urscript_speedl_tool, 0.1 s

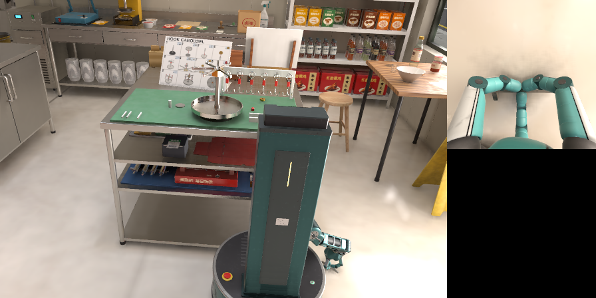R 662 1560 1449, 0 100 0, 22 0 -98, 7, tips 0 -10 134, 8 5 136, -14 8 137. Base. Camera 1558, 2 49 87, 100 -4 0

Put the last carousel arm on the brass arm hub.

speedl(in_tool([-0.001, 0.000, -0.029, 0.00, 0.00, 0.00]), a=5)
rq_move(255)
set_thumb([0.000, 0.000, 0.000])
set_index([0.000, 0.000, 0.000])
set_middle([0.000, 0.000, 0.000])
set_base([0.000, 0.000, 0.00])
